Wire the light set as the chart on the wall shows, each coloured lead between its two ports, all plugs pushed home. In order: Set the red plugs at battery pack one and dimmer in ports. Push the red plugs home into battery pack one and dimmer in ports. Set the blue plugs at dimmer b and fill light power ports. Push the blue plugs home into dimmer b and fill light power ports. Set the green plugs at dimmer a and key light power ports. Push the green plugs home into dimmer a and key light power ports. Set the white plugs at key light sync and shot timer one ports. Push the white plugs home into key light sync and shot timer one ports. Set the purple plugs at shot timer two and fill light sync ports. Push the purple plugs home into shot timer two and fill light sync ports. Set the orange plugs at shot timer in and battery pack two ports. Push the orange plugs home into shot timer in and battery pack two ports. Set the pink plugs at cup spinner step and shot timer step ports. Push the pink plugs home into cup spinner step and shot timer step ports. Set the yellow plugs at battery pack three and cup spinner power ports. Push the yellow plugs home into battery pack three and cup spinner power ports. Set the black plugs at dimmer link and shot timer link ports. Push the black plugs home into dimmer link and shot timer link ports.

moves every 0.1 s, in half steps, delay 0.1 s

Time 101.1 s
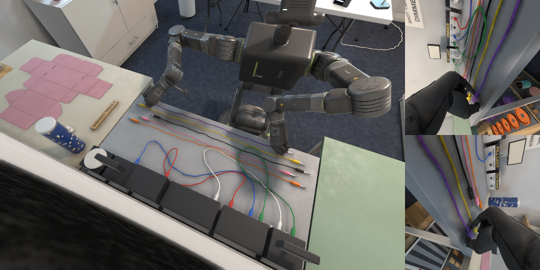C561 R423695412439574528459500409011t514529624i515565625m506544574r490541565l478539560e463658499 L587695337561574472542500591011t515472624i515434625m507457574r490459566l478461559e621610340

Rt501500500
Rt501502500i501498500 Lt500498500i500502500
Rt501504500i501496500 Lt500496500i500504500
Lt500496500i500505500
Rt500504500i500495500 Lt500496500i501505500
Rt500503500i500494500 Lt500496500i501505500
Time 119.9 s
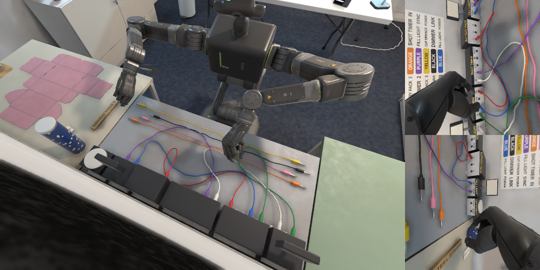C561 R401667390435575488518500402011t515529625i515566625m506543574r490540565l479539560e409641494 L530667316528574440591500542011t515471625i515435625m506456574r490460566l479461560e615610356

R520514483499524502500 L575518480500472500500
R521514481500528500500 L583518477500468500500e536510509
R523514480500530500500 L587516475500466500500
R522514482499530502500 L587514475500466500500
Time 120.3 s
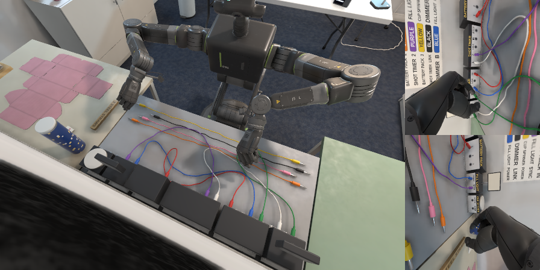C561 R405671387434575501499500400011t515529625i515566625m506543574r490540565l479539560e407639483 L547671311541575447579500562011t515471625i515435625m506456574r490460566l479461560e623613357

R522514482499530502500 L589516476500468500500
R522512480500530500500 L589514476500468500500
R522514480500528500500 L587514475500468500500e536534509
R520518483502528501500 L584520475499468497500
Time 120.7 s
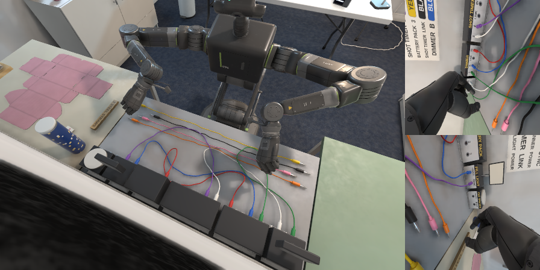C561 R410675383435575515477500403011t515529625i515566625m506543574r490540565l479539560e407638468 L566675306552575459562500579011t515471625i515435625m506456574r490460566l479461560e632620360

R517520484502524501500 L576524478499470497500
R514524487500520500500 L563524483500476500500
R512524490500518500500 L549524487500482500500
R510520494500514500500e506500467 L536520491498486499500e511524501
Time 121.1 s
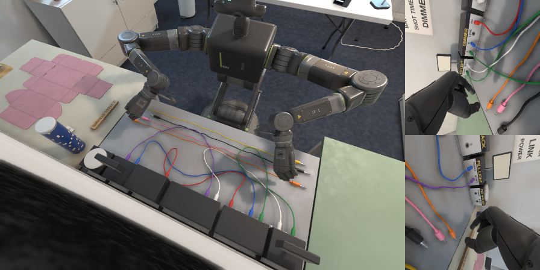C561 R413680380439574526461500408011t515529625i515566625m506543574r490540565l479539560e408639456 L581681302559575469546500589011t515471625i515435625m506456574r490460566l479461560e637625362

R506516496499508502500 L525514495500490500500e507522499
R503508499499504502500 L513506497
hold
L501496503498500499500
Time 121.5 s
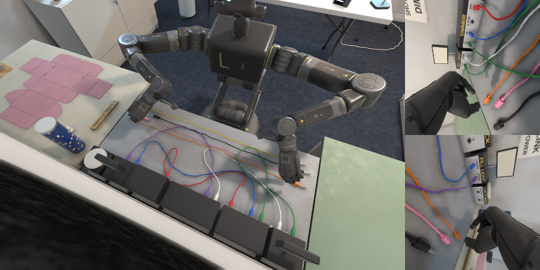C561 R414682380439574529457500410011t515529625i515566625m506543574r490540566l479539560e409640453 L584683301560575472542500591011t515471625i515435625m506456574r490460566l479461560e639628362

hold
L499498502
hold
hold
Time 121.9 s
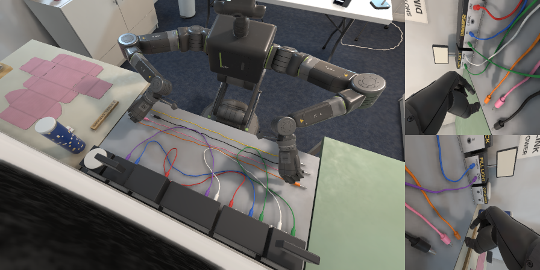C561 R414683380439574529457500410011t515529625i515566625m506543574r490540565l479539560e409640453 L584683301561574472542500591011t515471625i515435625m506456574r490460566l479461560e638628362

R499498502 L499498502
R496498503 L496498503
hold
hold
hold
